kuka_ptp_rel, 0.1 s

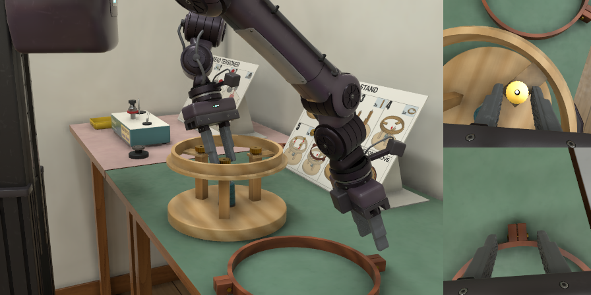R joints 80 47 -121 75 -31 -6 -68, 593 -324 68, 37 5 -93, 14 -99 0, 48. L joints 85 6 -112 108 -50 -27 -54, 349 -115 160, 21 -33 -92, -85 -53 0, 34. Torso joints 879. Base. Camera 218 -1120 471, 12 95 -27, 99 -13 0

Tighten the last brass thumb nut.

L: PTP_REL {A1 0.38, A2 -2.86, A3 0.90, A4 -3.42, A5 -4.13, A6 4.02, A7 1.12}
